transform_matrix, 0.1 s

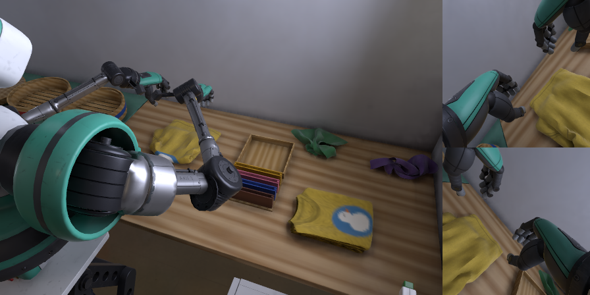R 635 -101 1016, 27 -2 -96, 93 28 25, 34, tips 15 22 124, 21 71 125, 4 72 125, -12 72 122, -28 74 109. L 650 58 1020, 27 -3 -96, -87 42 -26, 34, tips 15 -22 125, 21 -71 125, 4 -71 125, -12 -72 122, -28 -74 109. Base. Camera -257 -536 1680, 71 29 -65, 35 -94 -3
right matrix: -0.261 0.927 0.271 0.635 0.961 0.277 -0.023 -0.101 -0.096 0.255 -0.962 1.016; gripper: 0.034; thumb: 0.015 0.022 0.124; index: 0.021 0.071 0.125; middle: 0.004 0.072 0.125; ring: -0.012 0.072 0.122; little: -0.028 0.074 0.109
left matrix: -0.416 -0.867 0.274 0.650 -0.905 0.424 -0.033 0.058 -0.088 -0.262 -0.961 1.020; gripper: 0.034; thumb: 0.015 -0.022 0.125; index: 0.021 -0.071 0.125; middle: 0.004 -0.071 0.125; ring: -0.012 -0.072 0.122; little: -0.028 -0.074 0.109
base: 0.000 0.000 0.000

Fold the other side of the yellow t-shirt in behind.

right matrix: -0.239 0.943 0.234 0.660 0.968 0.250 -0.020 -0.105 -0.078 0.221 -0.972 1.032; middle: 0.004 0.071 0.126
left matrix: -0.419 -0.875 0.243 0.678 -0.905 0.425 -0.030 0.058 -0.078 -0.233 -0.969 1.036; index: 0.021 -0.070 0.125
